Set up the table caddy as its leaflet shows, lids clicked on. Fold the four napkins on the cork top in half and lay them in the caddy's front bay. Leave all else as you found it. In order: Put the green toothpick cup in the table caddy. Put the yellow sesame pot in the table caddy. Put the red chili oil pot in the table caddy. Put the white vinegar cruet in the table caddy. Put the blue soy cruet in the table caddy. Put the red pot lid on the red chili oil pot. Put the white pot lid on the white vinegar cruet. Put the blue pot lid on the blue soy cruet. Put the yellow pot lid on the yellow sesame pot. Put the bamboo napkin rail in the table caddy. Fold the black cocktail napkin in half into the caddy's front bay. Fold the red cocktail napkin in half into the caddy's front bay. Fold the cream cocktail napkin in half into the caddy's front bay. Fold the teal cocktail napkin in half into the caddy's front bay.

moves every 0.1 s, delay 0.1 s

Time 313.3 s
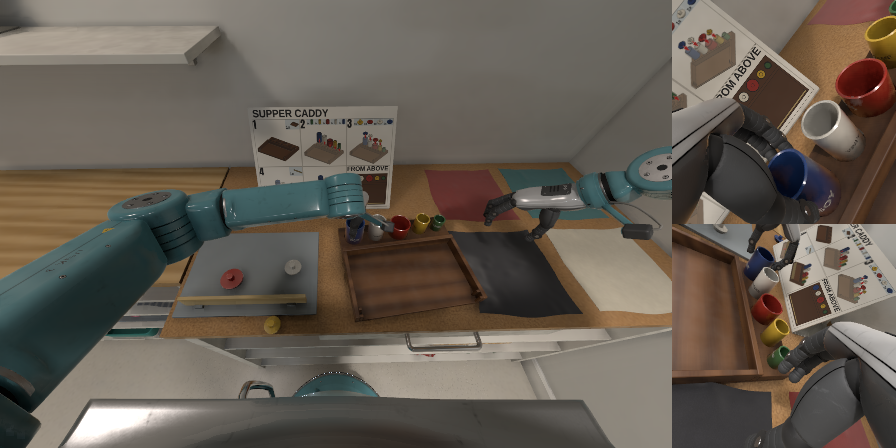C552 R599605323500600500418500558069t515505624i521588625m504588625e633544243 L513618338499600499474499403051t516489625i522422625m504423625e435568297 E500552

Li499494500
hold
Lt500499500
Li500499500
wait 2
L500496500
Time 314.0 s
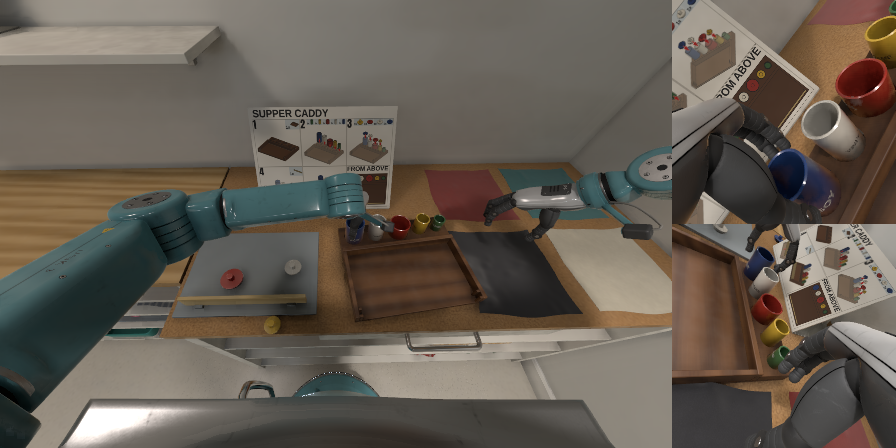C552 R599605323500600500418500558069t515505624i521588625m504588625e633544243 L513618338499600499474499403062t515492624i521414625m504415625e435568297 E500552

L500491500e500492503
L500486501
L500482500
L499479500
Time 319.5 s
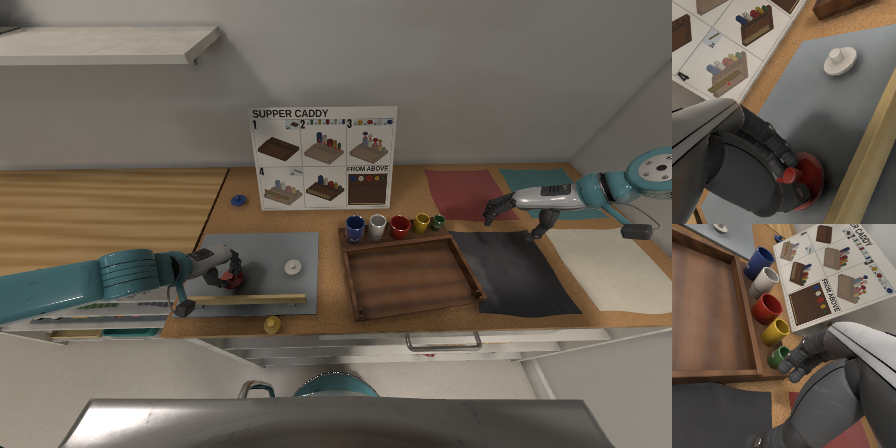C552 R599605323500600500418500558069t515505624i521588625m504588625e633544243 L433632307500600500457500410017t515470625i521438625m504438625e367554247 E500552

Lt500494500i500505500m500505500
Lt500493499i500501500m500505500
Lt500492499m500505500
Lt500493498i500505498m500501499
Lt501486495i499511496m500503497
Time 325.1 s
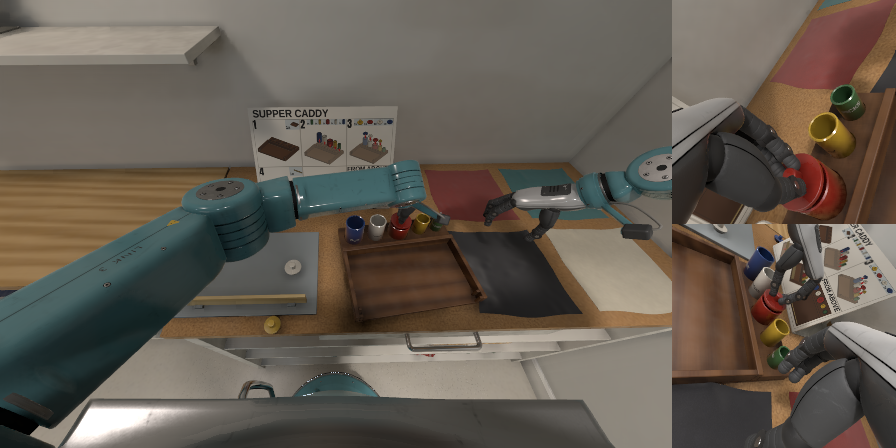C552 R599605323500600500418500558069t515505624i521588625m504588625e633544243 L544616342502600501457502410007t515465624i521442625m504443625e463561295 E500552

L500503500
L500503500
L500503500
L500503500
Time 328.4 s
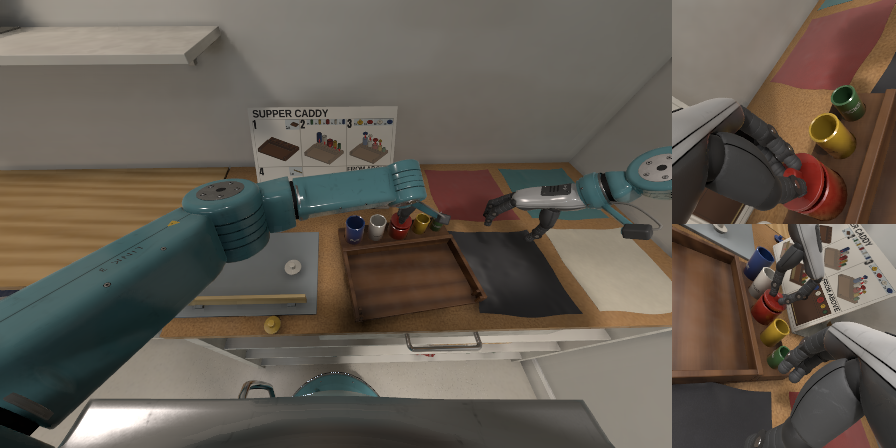C552 R599605323500600500418500558069t515505624i521588625m504588625e633544243 L544616342502600501457502410007t515465625i522443625m504443625e463561295 E500552

L500503500t502480493i498513495
L500505500
L500505500
L500504500m501506497
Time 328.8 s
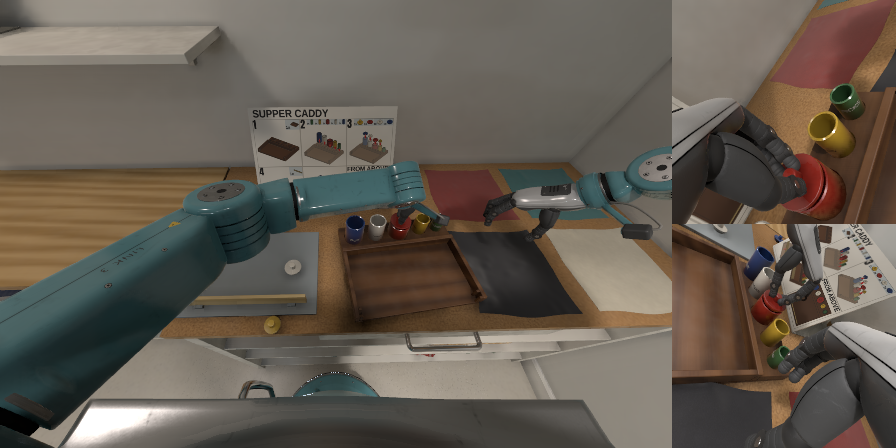C552 R599605323500600500418500558069t515505624i521588625m504588625e633544243 L544617342502600501457502410006t515464625i521443626m504443625e463562295 E500552

L500504500
L500504500
L500505500
L500506500
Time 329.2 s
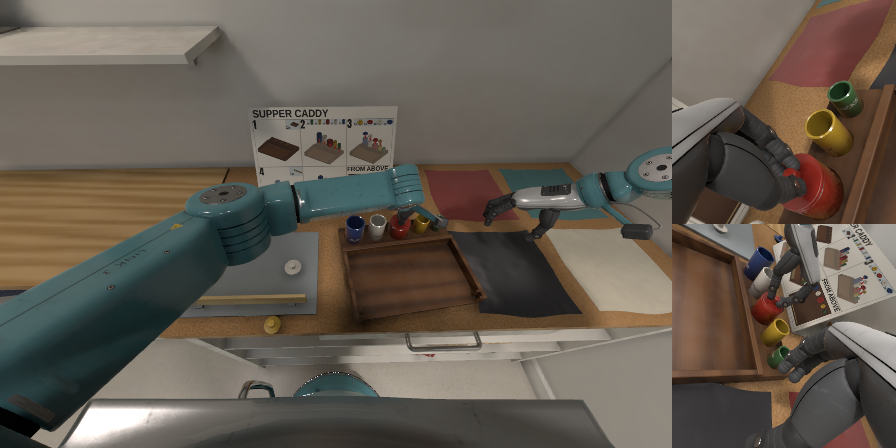C552 R599605323500600500418500558069t515505624i521588625m504588625e633544243 L544618342502600501457502410006t515464625i521443626m504443625e464563295 E500552

L499507500
L499509500500500500500e499501500
L499509500
hold
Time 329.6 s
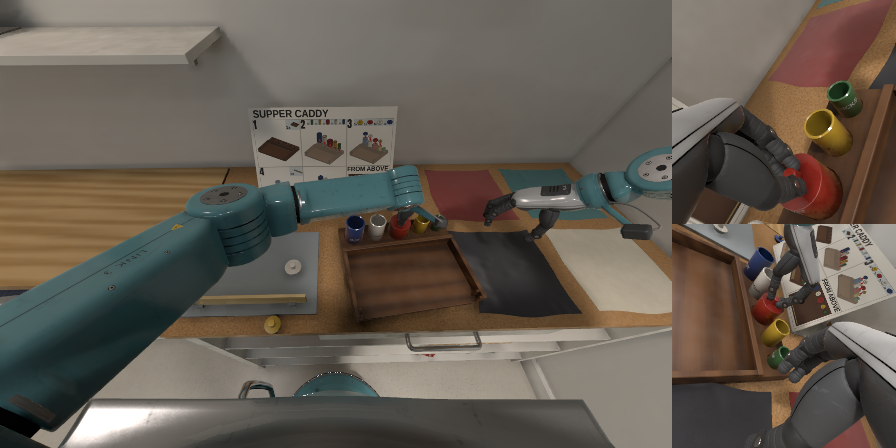C552 R599605323500600500418500558069t515505624i521588625m504588625e633544244 L545618342503600501457502410006t515464625i521443626m504443625e464562295 E500552

hold
hold
L499509500
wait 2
L499507500
L499505500
L500503500
L500501500
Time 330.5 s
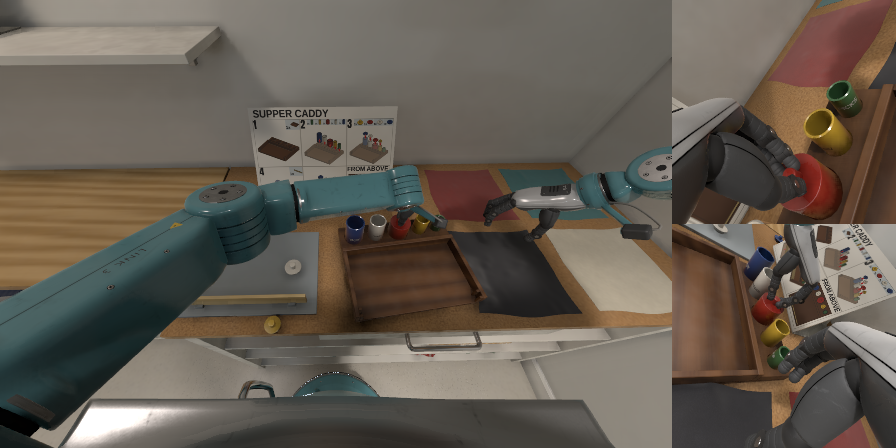C552 R599605323500600500418500558069t515505624i521588625m504588625e633544243 L544618342503600501457502410006t515464625i521442626m504443625e463562295 E500552

L500500500
L500499500
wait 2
L500498501
hold
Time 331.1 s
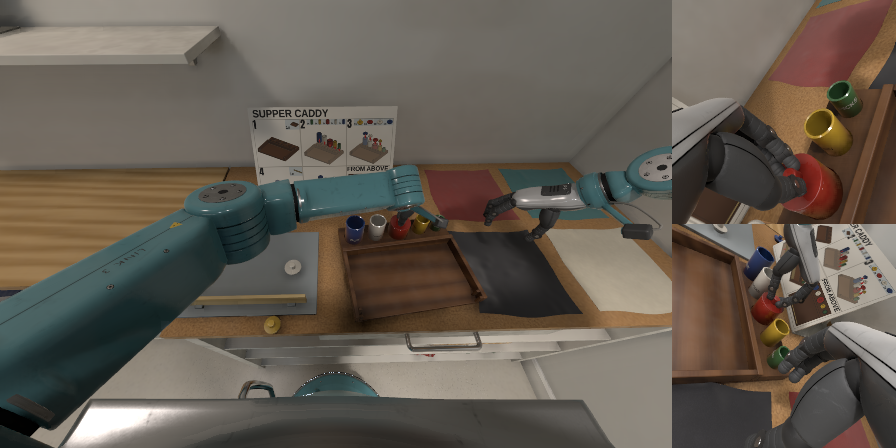C552 R599605323500600500418500558069t515505624i521588625m504588625e633544243 L544618342502600501457502410007t515464625i521442626m504443625e463562295 E500552

L500498500
hold
hold
hold
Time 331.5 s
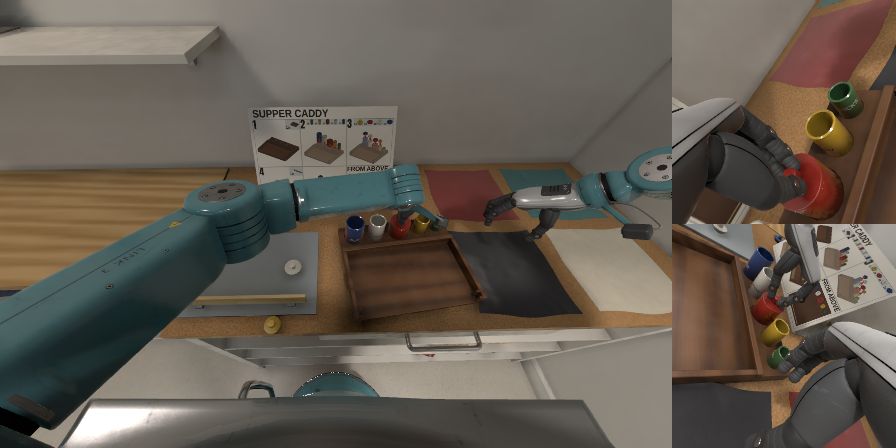C552 R599605323500600500418500558069t515505624i521588625m504588625e633544243 L544618342502600501457502410007t515464625i521442626m504443625e463562295 E500552

L500501500
L500502500
L500503500t501481493i500514494
hold
hold
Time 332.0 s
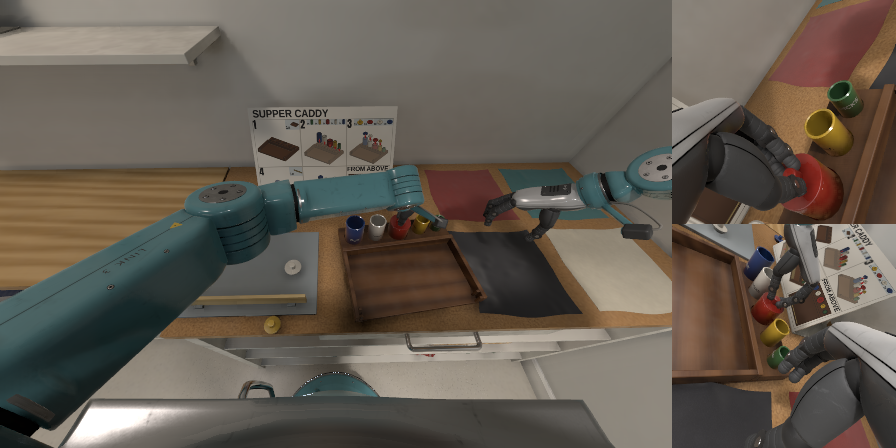C552 R599605323500600500418500558069t515505624i521588625m504588625e633544243 L544618342502600501457502410006t515464625i522443625m504443625e463562295 E500552

hold
L500502500t501486495i498510496m500505498
Lt500495499i499503499m500502500
Lt500501500i500499500m500499500
Lt500502500m500499500
Lt500502500i500499500m500498500
Lt500503500i500498500m500498500
Lt500507500i500495500m500494500
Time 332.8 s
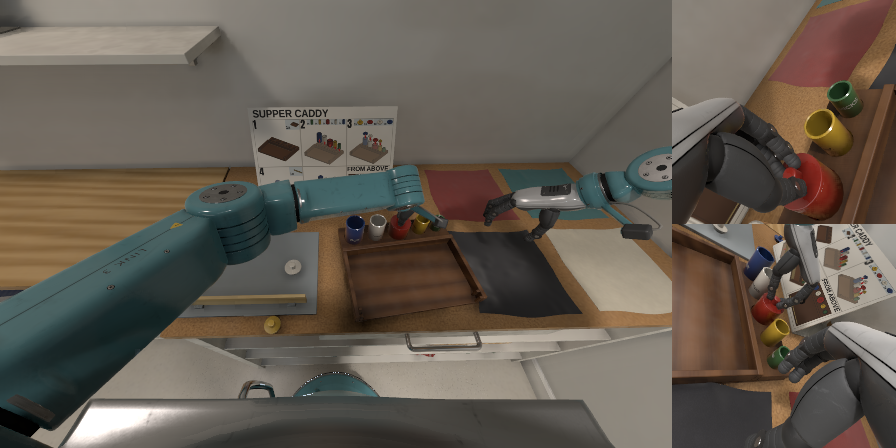C552 R599605323500600500418500558069t515505624i521588625m504588625e633544243 L544618342502600501457502410010t515466624i522440626m504441625e464562295 E500552

Lt500513500i500488500m500488500
Lt500515500i499490500m500490500
Lt500514500i499494500m500494500
Lt500510500
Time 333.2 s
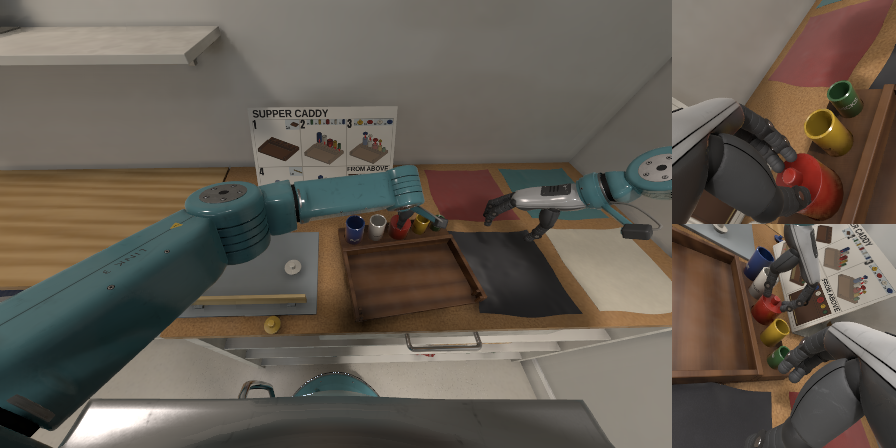C552 R599605323500600500418500558069t515505624i521588625m504588625e633544243 L544618342502600501457502410031t515476624i522430626m504430625e464562295 E500552

Lt500502500
Lt500496500
Lt500494500
hold
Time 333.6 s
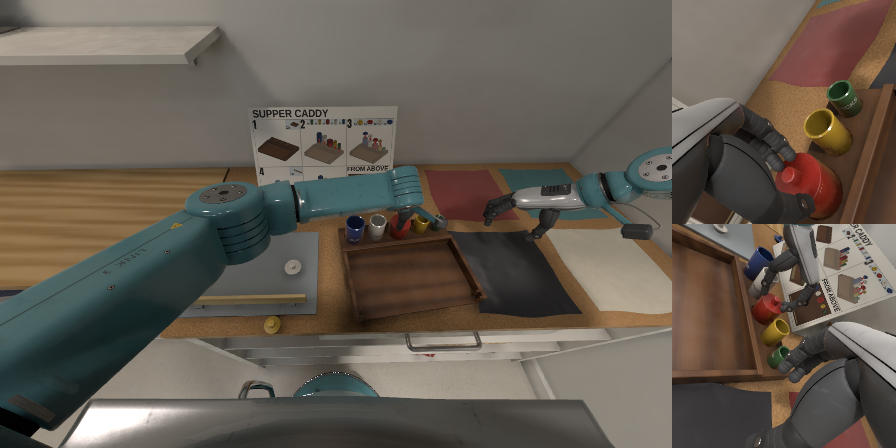C552 R599605323500600500418500558069t515505624i521588625m504588625e633544243 L544619342503600501457502410034t515479624i521430626m504430625e463562295 E500552

hold
hold
L499496500
L499491500i499500499
L500484500
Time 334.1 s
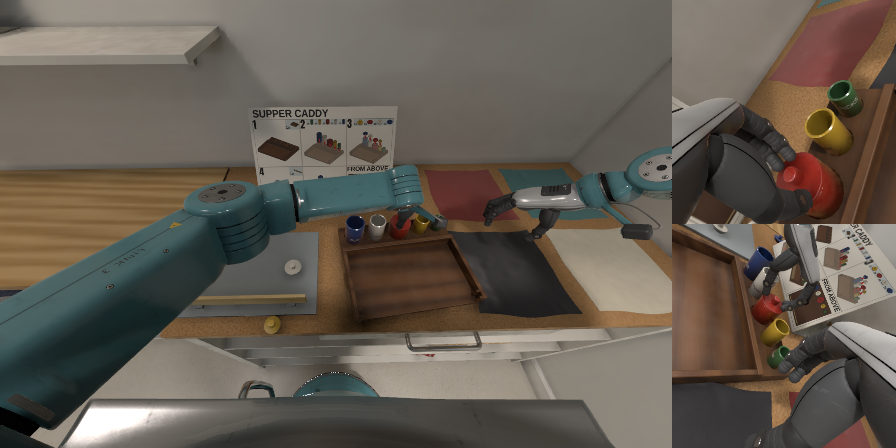C552 R599605323500600500418500558069t515505624i521588625m504588625e633544243 L544617342502600501457502410032t515477624i521430625m504430625e463562295 E500552

L500478499
L495473498i500500501
L488472496
L476481491e472490510
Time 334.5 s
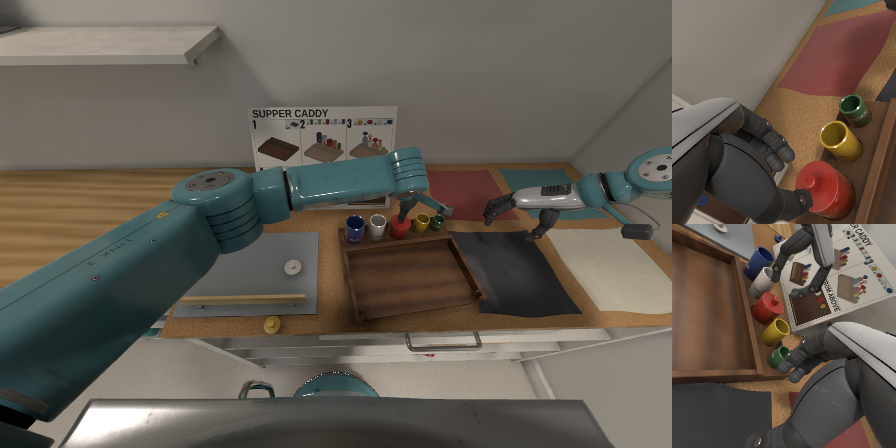C552 R599605323500600500418500558069t515505624i521588625m504588625e633544243 L542606341503600501457502410032t515477624i521430626m504430625e459557298 E500552

L467492487
L461499485499500501500
L460502484
L460503484
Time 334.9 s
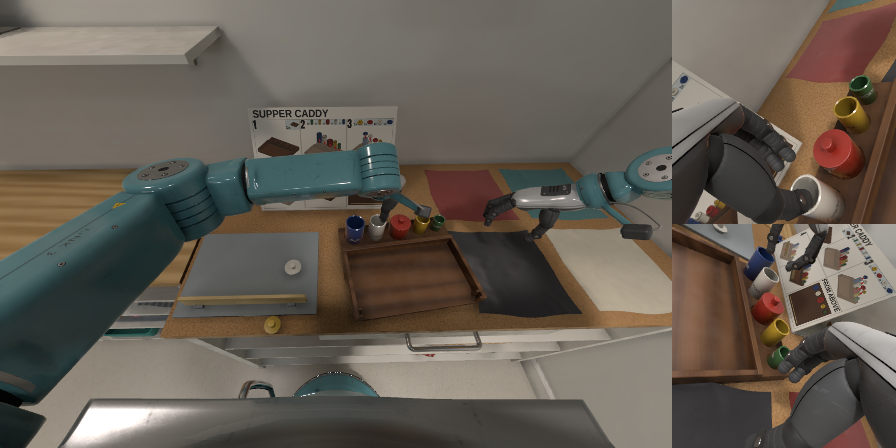C552 R599605323500600500418500558069t515505624i521588625m504588625e633544243 L529604336502600501457502410032t515477624i521430626m504430625e446557300 E500552

L460503484e460501498
L460503484499500501500e460499496
L460503484e461500494
L460503484
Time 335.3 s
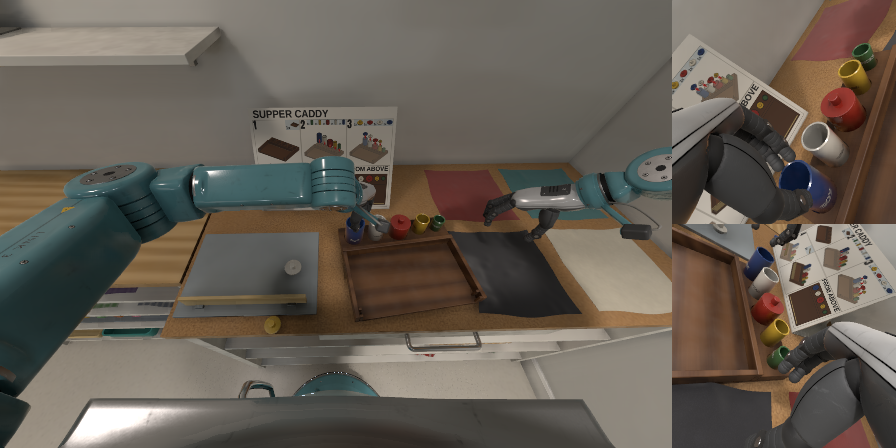C552 R599605323500600500418500558069t515505624i521588625m504588625e633544243 L512605329502600501457502410032t515477624i521430626m504430625e429558300 E500552

L460503484499500501500
L460502484
L460503484
L461503485499500501500e463496483
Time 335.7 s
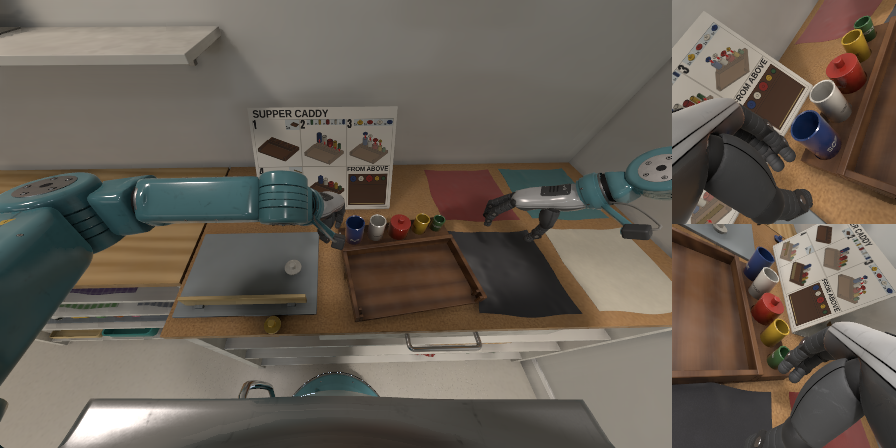C552 R599605323500600500418500558069t515505624i521588625m504588625e633544243 L495606322501600501457501410032t515477624i521430626m504430625e412559295 E500552

L461505485
L464512487499500501500
L468520489
L476526493
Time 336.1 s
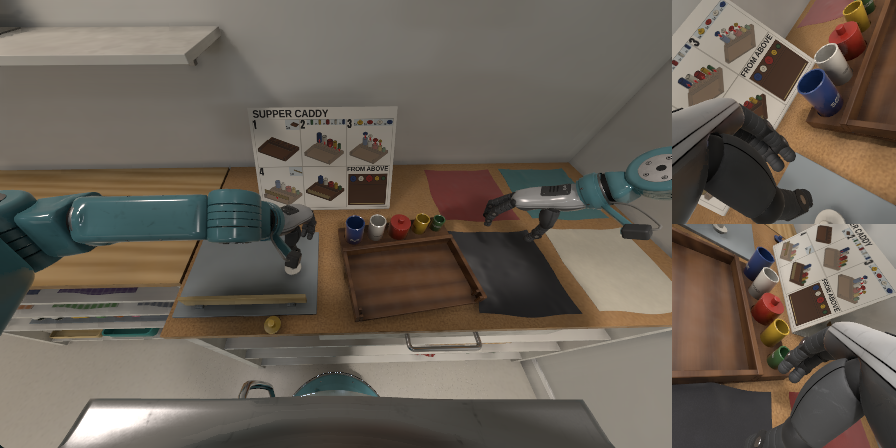C552 R599605323500600500418500558069t515505624i521588625m504588625e633544243 L479610316500600500457500410032t515477624i521430626m504430625e396558287 E500552

L484529497
L490527499
L493522500
L496515500e499503498
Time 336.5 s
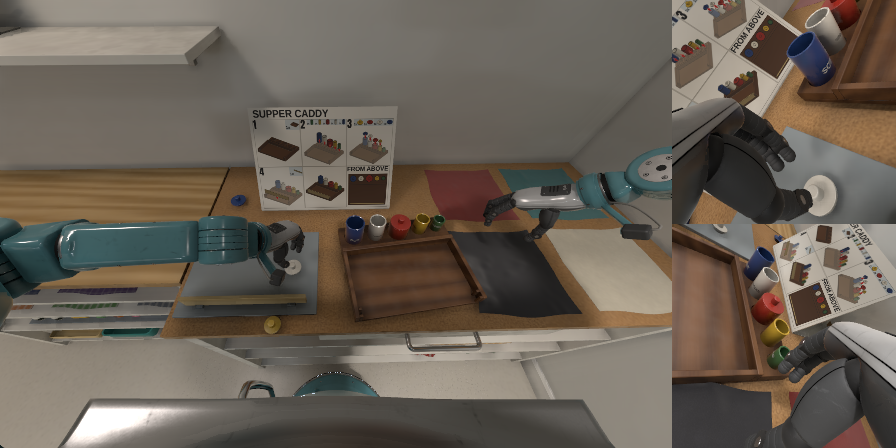C552 R599605323500600500418500558069t515505624i521588625m504588625e633544243 L472621315500600500457500410032t515477624i521430626m504430625e390563280 E500552

L498509500
L499504501
hold
hold
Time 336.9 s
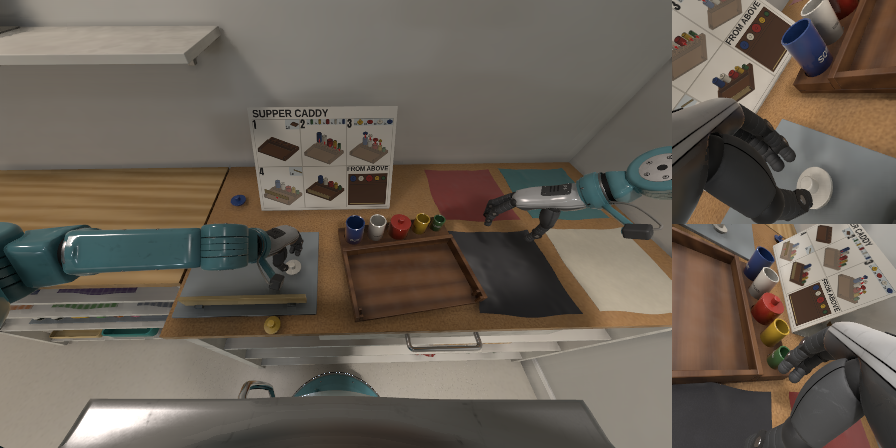C552 R599605323500600500418500558069t515505624i521588625m504588625e633544243 L471624315500600500457500410032t515477624i521430626m504430625e389564279 E500552

hold
L500502500
L500505500
L501509500
L501512500
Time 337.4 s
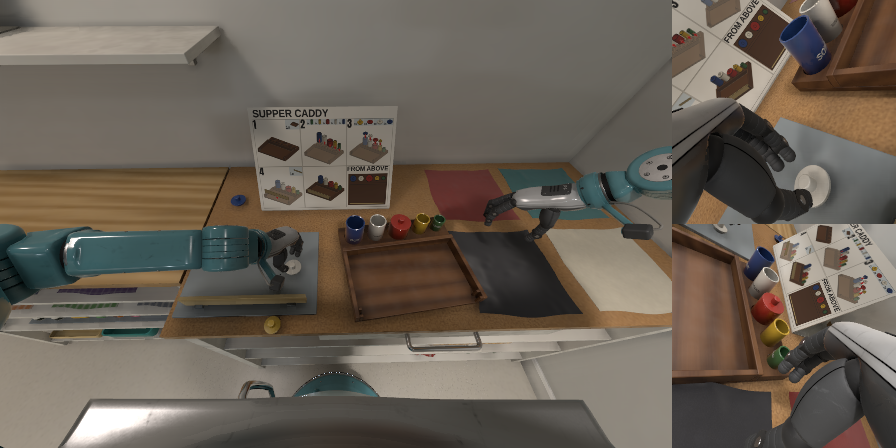C552 R599605323500600500418500558069t515505624i521588625m504588625e633544243 L471626315500600500457500410032t515477624i521430626m504430625e389565278 E500552

L500513499
L500512500
L500508500
L500505500
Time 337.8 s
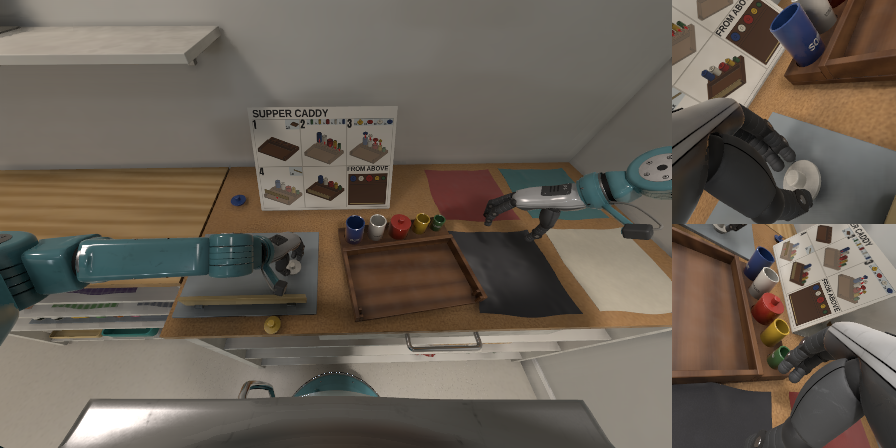C552 R599605323500600500418500558069t515505624i521588625m504588625e633544243 L471631315500600500457500410032t515477624i521430626m504430625e390567278 E500552

L500503500
hold
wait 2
Lt500496500i501507499m500505500
hold
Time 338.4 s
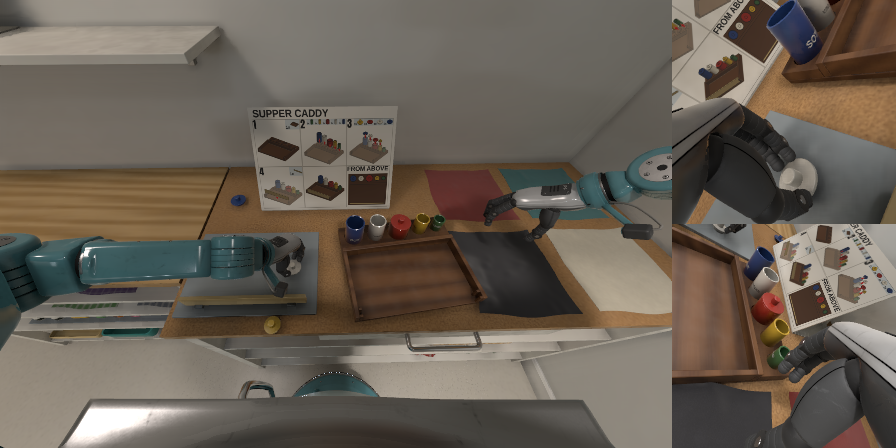C552 R599605323500600500418500558069t515505624i521588625m504588625e633544243 L471632315500600500457500410032t515477624i521430626m504430625e390568278 E500552

Lt500496500i500506500m500505500
Lt500501500i500504500m500501500
Lt500497499i500501499m500502499
Lt500494499i500503499m500503499
hold
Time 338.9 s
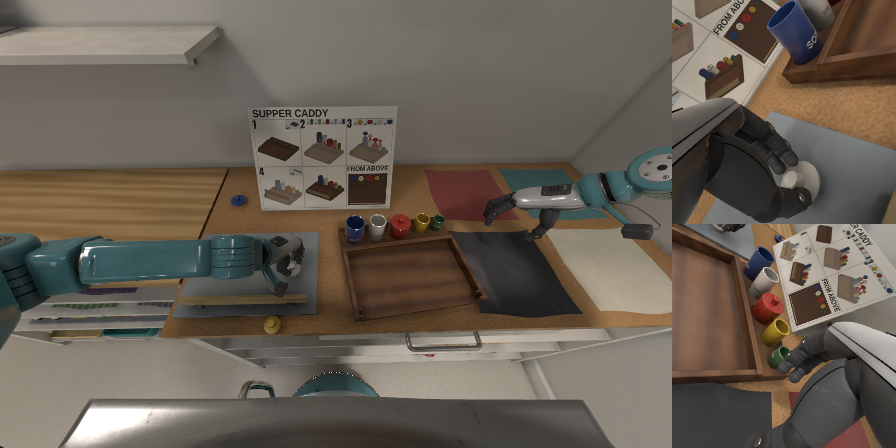C552 R599605323500600500418500558069t515505624i521588625m504588625e633544243 L471632315500600500457500410025t515475624i521437625m504434625e390568278 E500552

Lt500495499
hold
hold
L500496500t500496499i500501499m501503499
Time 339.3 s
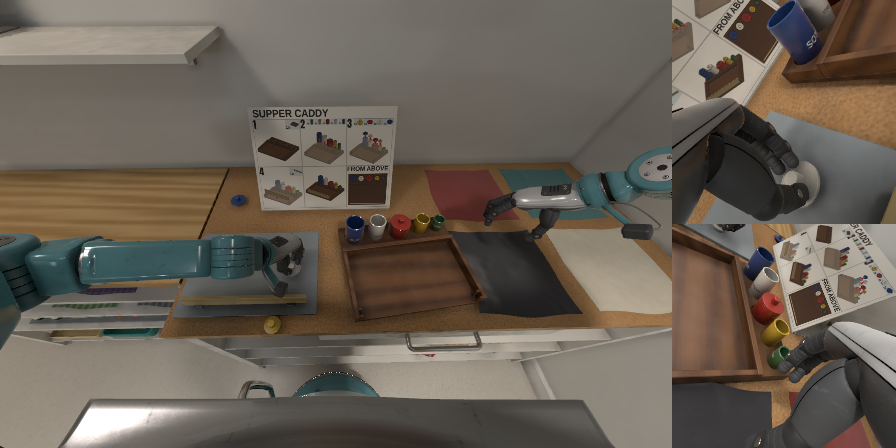C552 R599605323500600500418500558069t515505624i521588625m504588625e633544243 L471632315500600500457500410019t516470624i521439625m504434625e390568278 E500552

L500491500
L500483500t500496500i500502500
L500477500t500497500m500502500
L500471501t499501502i500500502m500503501
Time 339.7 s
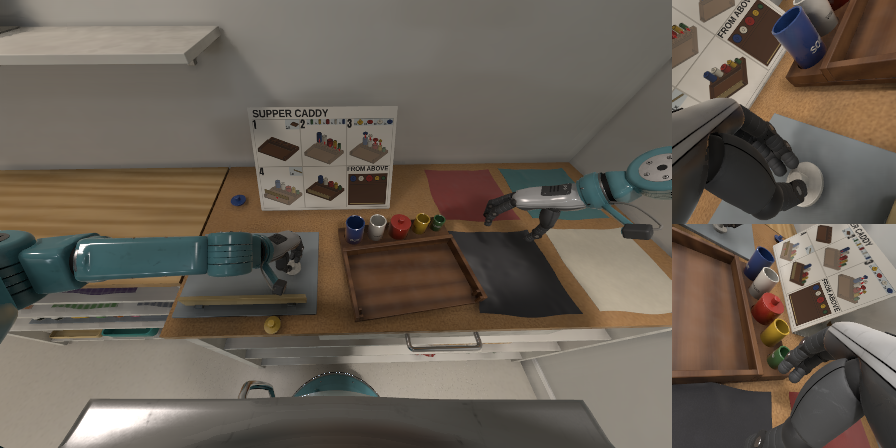C552 R599605323500600500418500558069t515505624i521588625m504588625e633544243 L471628315500600500457500410013t516467623i521440624m505437624e390566278 E500552

L501466500t499500501i500502501m500503501e498481506
L502469501t499499501i500503500m500504500
L501483501t500496500i500506500m500505500
L501496500t500496500i500505500m500505500
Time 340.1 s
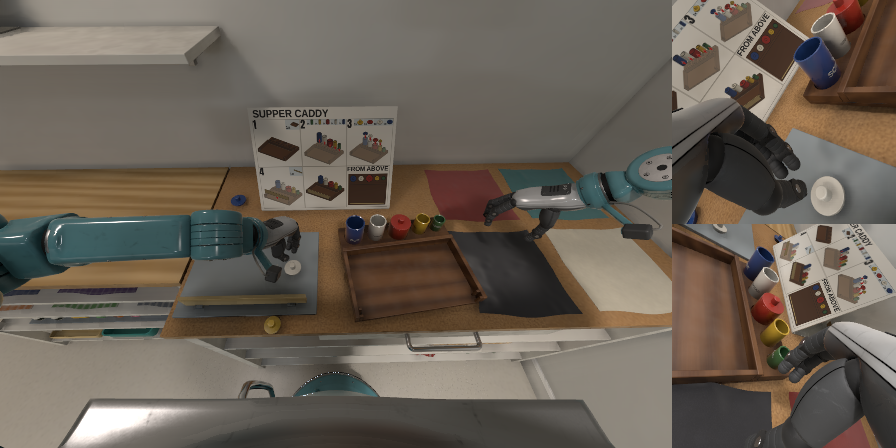C552 R599605323500600500418500558069t515505624i521588625m504588625e633544243 L472615315500600500457500410010t515466624i521442625m505440625e388560280 E500552

Lt500496500i500505500m500505500
L500500500t500496500i500504500m500505500
Lt500504500i500493500m500495500
L500501500t500511500i500486500m500488500
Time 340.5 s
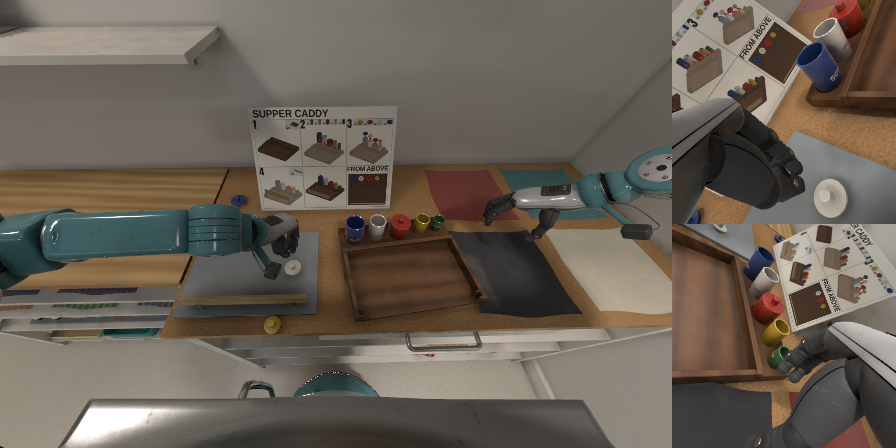C552 R599605323500600500418500558069t515505624i521588625m504588625e633544243 L472614315500600500457500410000t515462624i521448626m505446625e389559280 E500552

L500503500t500515500i500483500m500484500
L499506500
L499508500i500494500
L499510499
